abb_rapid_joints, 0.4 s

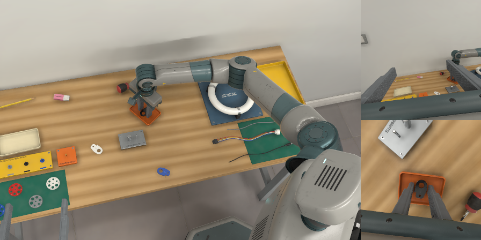R joints 55 39 -63 81 -116 89 -39, 661 -318 817, -1 1 -100, 96 -28 -1, 36. L joints 37 36 3 105 -84 72 -26, 672 255 1233, 51 -85 -14, -85 -52 9, 128. Torso joints 768. Camera 321 379 2284, 12 -44 -89, -89 -44 10
T_ROB_R: MoveAbsJ [55.3,39.4,-62.5,80.7,-116.0,89.1,-38.9], vmax, fine, tool0;
T_ROB_R: g_MoveTo 35.9;
T_ROB_L: MoveAbsJ [36.8,36.4,2.8,105.2,-84.3,71.6,-25.6], vmax, fine, tool0;
T_ROB_L: g_MoveTo 128.0;
Set_torso [768.3];

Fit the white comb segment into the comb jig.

T_ROB_R: MoveAbsJ [58.7,40.4,-61.8,84.0,-113.6,93.6,-38.7], vmax, fine, tool0;
